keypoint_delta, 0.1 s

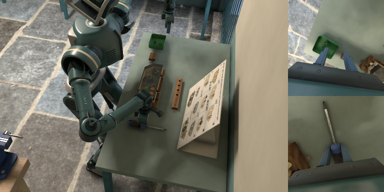R 32 1240 936, 0 100 0, -18 0 -98, 31. L 176 1104 1584, 1 100 -1, 11 -1 -99, 48. Base. Camera 1256, 2 74 68, 100 -3 0

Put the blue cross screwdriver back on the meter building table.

R500500500502500511498500490 B500500500
